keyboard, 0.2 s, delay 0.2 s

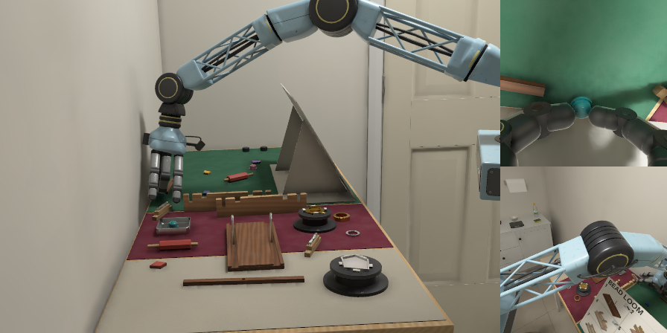R -257 445 1510, -18 97 -17, 24 -13 -96, 13, tips 0 -21 159, 30 111 167, 0 15 161, -30 112 167. Base. Camera 468, -1 25 97, 100 4 0

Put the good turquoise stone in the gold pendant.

> r11 s1 x13 ring 0 -2 0
